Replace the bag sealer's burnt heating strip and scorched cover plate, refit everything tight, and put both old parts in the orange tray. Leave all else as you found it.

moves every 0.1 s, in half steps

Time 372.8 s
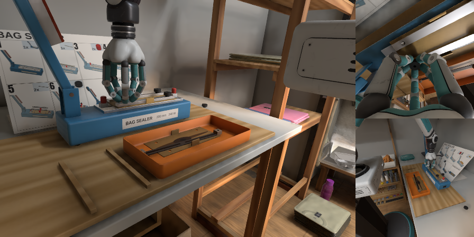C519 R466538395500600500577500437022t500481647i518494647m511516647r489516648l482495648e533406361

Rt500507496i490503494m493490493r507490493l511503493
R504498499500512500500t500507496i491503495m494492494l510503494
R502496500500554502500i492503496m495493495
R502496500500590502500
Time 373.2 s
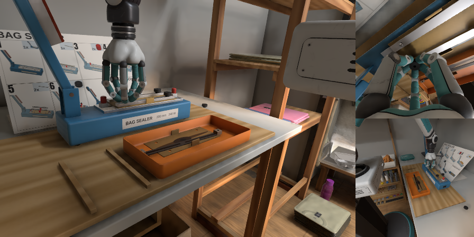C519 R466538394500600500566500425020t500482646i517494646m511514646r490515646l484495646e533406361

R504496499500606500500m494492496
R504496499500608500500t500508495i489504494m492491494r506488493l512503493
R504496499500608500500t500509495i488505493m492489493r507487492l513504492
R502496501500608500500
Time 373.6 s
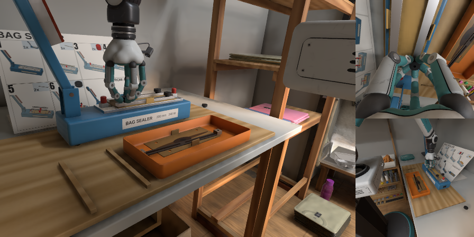C519 R466538394500600500494500400019t500482645i516494646m510514646r490514646l484495646e533406361

R502496501500608500500m492490493
R504496499500608500500
R504496499500608500500
R504496499500608500500
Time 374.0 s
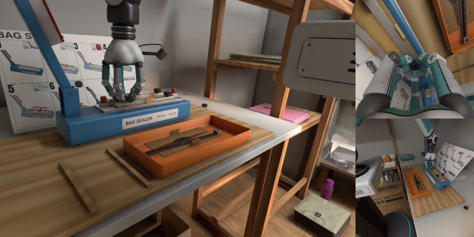C519 R466538394500600500424500435019t500482645i516494645m510514646r490514646l483495646e533406361

R504496499500608500500
R504496499500608500500
R504496501500608500500
R504496499500608500500
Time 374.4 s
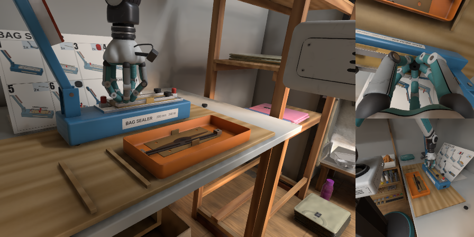C519 R466538394500600500400500508019t500482645i516494645m510514646r490514646l484495646e533406361

R504496499500608500500i489505494m493489493r506487492
R504496499500608500500
R504496499500608500500
R504496499500608500500
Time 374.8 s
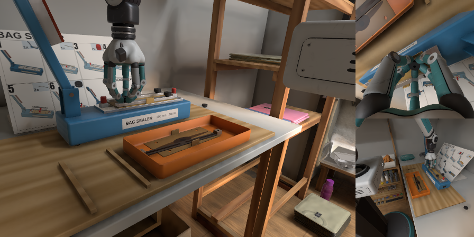C519 R466538394500600500436500577019t500482645i516494645m510514646r490514646l484495646e533406361

R504496499500608500500
R504496499500608500500
R504496499500608500500
R504496499500610500500
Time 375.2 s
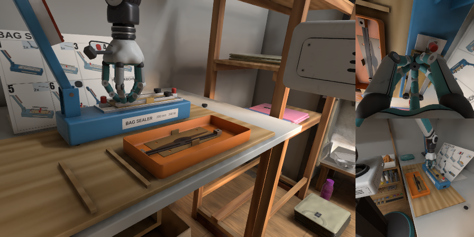C519 R466538395500600500510500599019t500482645i516494646m510514646r490514646l484495646e533406361

R504496499500610500500t500507497i492504496m494492495r504490495l509502495
R504496499500608500500t500502499i498501499m498498499r501497499l503501499
R502496500500600500500t500499500i501500500m500501500r500501500l499500500
R502496500500564500500r500501500
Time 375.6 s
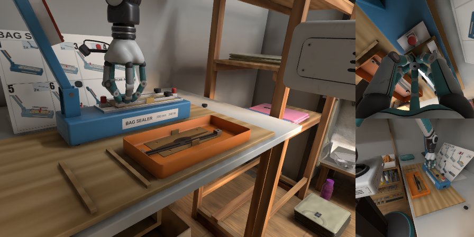C519 R466538395500600500578500563021t500481646i517494646m511514646r489515647l483495646e533406361

R502496500500516500500t500499499m500501499r499500499l499500499
R504496499500458500500i501500499m500501499r499500499
R504498499500416502500t500497500i503499500m502503500r498502500l497499500
R502498500500396502500t500495500i506498500m504505500r496505500l495498500
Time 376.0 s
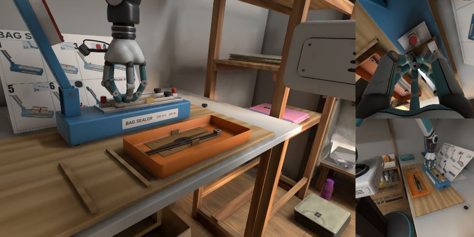C519 R466538394500600500563500578024t500479645i519494646m511517646r488516646l481494646e533406361

R502498500500392500500t500495501i506498501m505506501l495498501
R502498500500392500500m503503501l496498501
R502498500500392500500
R504498501500392500500
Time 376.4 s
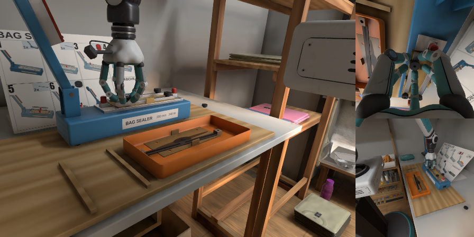C519 R466538394500600500488500599036t500474646i524492646m516521647r485521646l476492646e533406361

R504498499500392500500l499500500
R502496500500392500500
R502496500500392500500
R502498500500392500500
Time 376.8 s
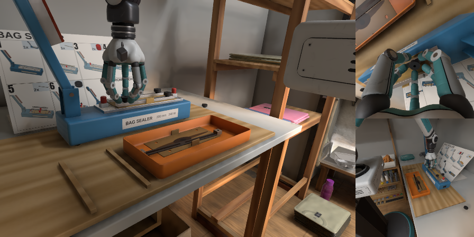C519 R466538394500600500421500561036t500474646i525492646m516521647r485521646l476492646e533406361

R504498499500392500500
R504498499500392500500
R502498500500392500500
R502498500500392500500
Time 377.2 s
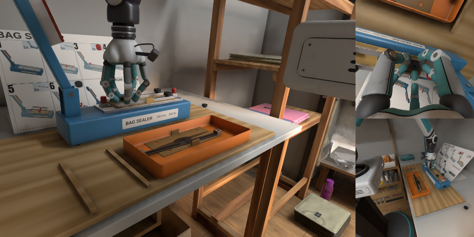C519 R466538394500600500401500486036t500474646i525492646m516521647r485521646l476492646e533406361

R502498500500392500500
R504498501500392500500
R504498501500392500500
R504496499500392500500
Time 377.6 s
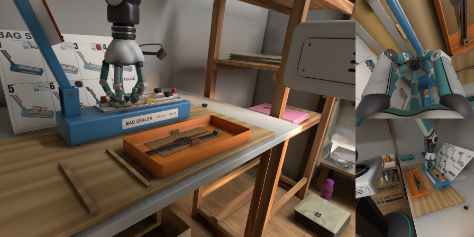C519 R466538395500600500441500419036t500474646i525492646m516521647r485521646l476492646e533406361

R502496500500394500500
R502498500500394500500
R502498500500392500500
R502498500500392500500t500501500i499501500m499499500l501500500
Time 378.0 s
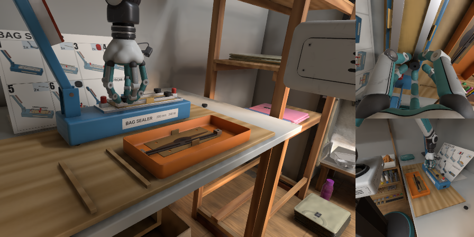C519 R466538394500600500516500401036t500474646i525492646m516521647r485521646l476492646e533406361

R504498499500392500500t500504500i496502500m497496500r502497500l504501500
R504498499498394500500t500508500i492503500r504494500
R502498500498428500500t500504500i495501500m497496500r506493500l505502500
R502498501500474500500t500504500i495501500m496495500r503497500l505502500
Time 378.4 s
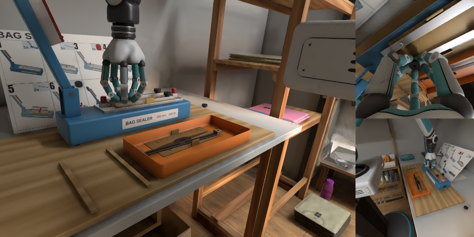C519 R466538394500600500576500435025t500480646i519494647m513517647r488517646l479493647e533406361

R504498499500530500500t500504500i496501500r503496500l505502500
R504498499500578502500t500501500i498501499m499498499r501499499l502500499
R504498499500602502500t500504498i494502497m496496496r503494497l505501497
R504498499500608500500t500507496i490504494m493492493r506491494l509502494
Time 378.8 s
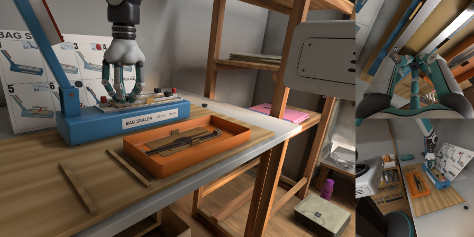C519 R466538394500600500540500408021t500481647i517494647m512515647r490515646l482494646e533406361

R502498500500608498500t500508495i489504494m492491493r506490494l510503494
R502496500500608500500t500509495i489504493m493491494r507490493l511504494
R502496500500608500500i488504492m492489493r508489492l512504493
R502496500500608500500t500509495
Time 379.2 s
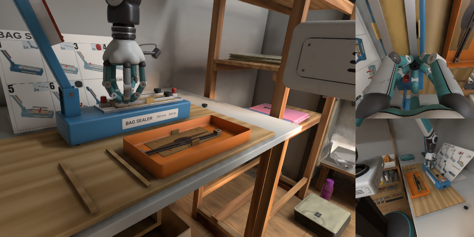C519 R466538394500600500463500407019t500482646i516494646m511514646r490514645l483494645e533406361

R504496499500608500500i488504493r507489493
R504496499500608500500m492490493l511504494
R504494501500608500500
R504494499500608500500
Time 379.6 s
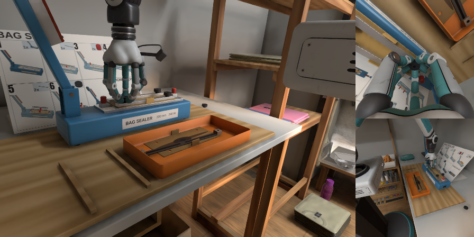C519 R466538394500600500408500462019t500482646i516494645m510514646r491514645l483495645e533406361

R504496499500608500500
R504496499500608500500
R504496499500608500500
R504496499500606500500
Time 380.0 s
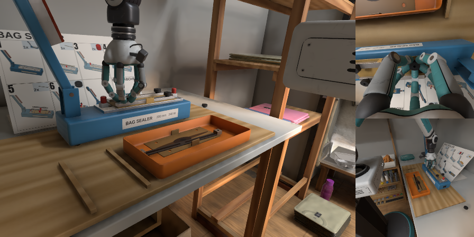C519 R466538394500600500408500539019t500482646i516494645m510514646r491514645l483495645e533406361

R504494499500606500500
R504496499500608500500
R504496499500608500500t500509495m493489493r506488493l511503494
R504494499500608500500
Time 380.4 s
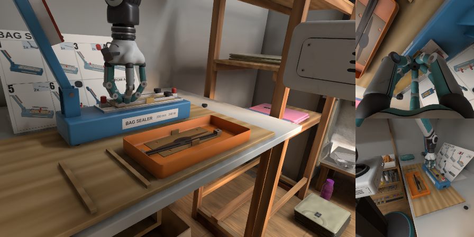C519 R466538394500600500463500593019t500482646i516494645m511514646r491514645l483495645e533406361

R504496499500608500500
R504496499500608500500
R504494499500608500500
R502496500500608500500
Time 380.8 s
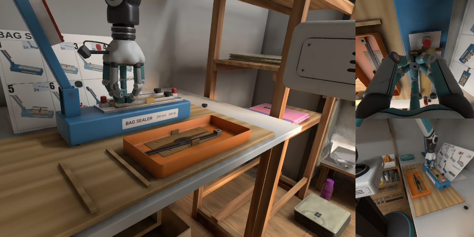C519 R466538394500600500540500591019t500482646i516494645m511514646r491514645l484494645e533406361

R502496500500608500500
R504494499500608502500
R502496500502608501500
R502496500500608500500t500505498i494502497m496495497r503494497l505502498
